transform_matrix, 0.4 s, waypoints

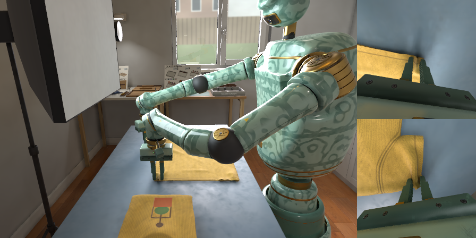R 631 -190 14, 0 -1 -100, 85 53 0, 18. L 547 114 15, -1 0 -100, 100 1 -1, 16. Base. Camera 439 844 461, 4 -95 -30, -100 -3 -2
right matrix: -0.532 0.847 0.004 0.631 0.847 0.532 -0.005 -0.190 -0.006 0.001 -1.000 0.014; gripper: 0.018
left matrix: -0.010 1.000 -0.005 0.547 1.000 0.010 0.002 0.114 0.002 -0.005 -1.000 0.015; gripper: 0.016
base: 0.000 0.000 0.000

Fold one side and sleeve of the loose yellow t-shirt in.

right matrix: -0.533 0.846 -0.002 0.630 0.846 0.533 -0.002 -0.191 -0.001 -0.003 -1.000 0.009; gripper: 0.012
left matrix: -0.011 1.000 -0.004 0.549 1.000 0.011 0.002 0.114 0.002 -0.004 -1.000 0.013; gripper: 0.011
